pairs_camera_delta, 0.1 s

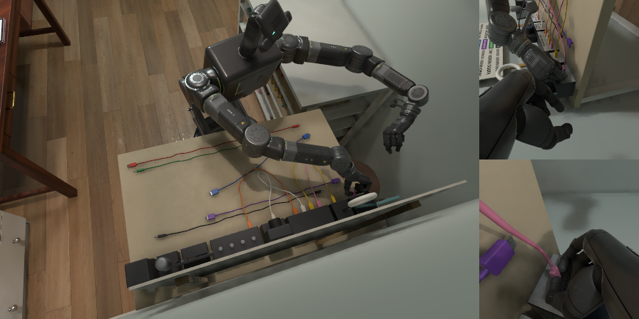R 467 147 1032, 10 91 39, 94 -21 26, 2, tips 20 33 107, 19 57 107, 7 45 63, -10 43 56, -22 42 50. L 630 -40 1040, 19 95 26, 95 -24 18, 9, tips 15 -30 125, 15 -64 126, 6 -44 74, -10 -40 66, -22 -39 60. Base. Camera 997, 6 -43 -90

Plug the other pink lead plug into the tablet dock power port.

R: position x=-2 y=+7 z=-1 rotation rx=+0.0 ry=-0.1 rz=+0.0 grip=-2 thumb thumb_x=+0 thumb_y=+5 thumb_z=-3 index index_x=+1 index_y=-6 index_z=-2 middle middle_x=+0 middle_y=+0 middle_z=+0 ring ring_x=+0 ring_y=+0 ring_z=+0 little little_x=+0 little_y=+0 little_z=+0 | L: position x=+0 y=+1 z=+0 grip=+1 thumb thumb_x=+0 thumb_y=+0 thumb_z=+0 index index_x=+0 index_y=+0 index_z=+0 middle middle_x=+0 middle_y=+0 middle_z=-1 ring ring_x=+0 ring_y=+0 ring_z=+0 little little_x=+0 little_y=+0 little_z=+0 | base forward=+0 left=+0 turn_left=+0.0
